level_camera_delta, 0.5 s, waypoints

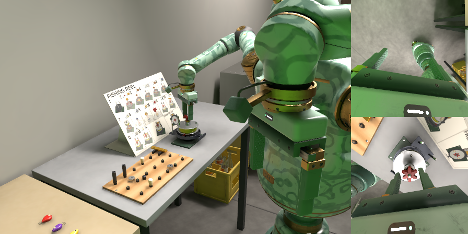R 35 543 1335, 0 100 0, -40 0 91, 47. L 141 270 393, 0 100 0, -29 0 96, 110. Base. Camera 670, -1 38 92, 100 4 0

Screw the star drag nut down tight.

R499500500500404500500 L500500500 B500500500
